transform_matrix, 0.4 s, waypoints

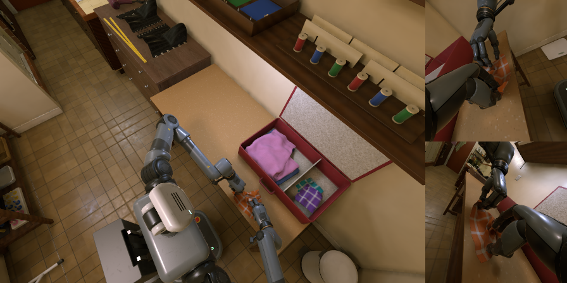R 437 -67 30, 14 40 -90, 30 85 43, 40, tips 17 19 124, 26 75 125, 6 75 125, -13 40 66. L 404 66 35, -3 -1 -100, -45 89 1, 0, tips 18 -43 121, 24 -57 125, 6 -52 123, -14 -43 56. Base. Camera 132 -132 1218, 24 40 -88, 86 -51 0
right matrix: -0.944 0.298 0.145 0.437 0.331 0.854 0.402 -0.067 -0.004 0.427 -0.904 0.030; gripper: 0.040; thumb: 0.017 0.019 0.124; index: 0.026 0.075 0.125; middle: 0.006 0.075 0.125; ring: -0.013 0.040 0.066
left matrix: -0.894 -0.447 -0.032 0.404 -0.447 0.894 -0.005 0.066 0.031 0.010 -0.999 0.035; gripper: 0.000; thumb: 0.018 -0.043 0.121; index: 0.024 -0.057 0.125; middle: 0.006 -0.052 0.123; ring: -0.014 -0.043 0.056
base: 0.000 0.000 0.000

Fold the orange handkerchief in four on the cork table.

right matrix: -0.944 0.297 0.145 0.420 0.330 0.854 0.402 -0.070 -0.005 0.428 -0.904 0.029; ring: -0.014 0.040 0.066
left matrix: -0.894 -0.447 -0.031 0.404 -0.447 0.894 -0.005 0.066 0.030 0.010 -0.999 0.035; thumb: 0.022 -0.069 0.108; index: 0.022 -0.036 0.116; middle: 0.006 -0.038 0.115; ring: -0.013 -0.042 0.057
